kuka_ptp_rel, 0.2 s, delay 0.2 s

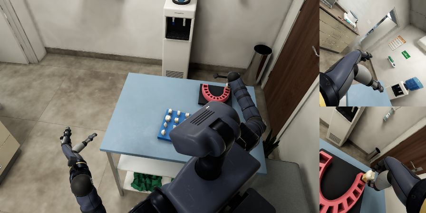R joints 8 53 20 73 16 -63 34, 457 -758 956, 3 -21 -98, 54 -82 19, 15, tips 15 26 124, 15 68 125, 6 45 63, -10 42 56, -22 41 51. L joints 11 18 15 139 40 -66 87, 510 217 1229, 58 -81 -5, -81 -58 5, 96, tips 15 12 123, 21 -106 124, 4 -106 125, -13 -107 122, -28 -104 102. Torso joints 766. Base. Camera -101 321 1997, 50 -43 -75, -64 -77 1

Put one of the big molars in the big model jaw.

R: PTP_REL {A1 0.19, A2 -0.69, A3 -0.29, A4 -1.12, A5 -0.58, A6 1.63, A7 0.31}
R: GRIP(0.0)
L: PTP_REL {A1 0.10, A2 -0.04, A3 -0.15, A4 -0.14, A5 -0.12, A6 0.02, A7 -0.01}
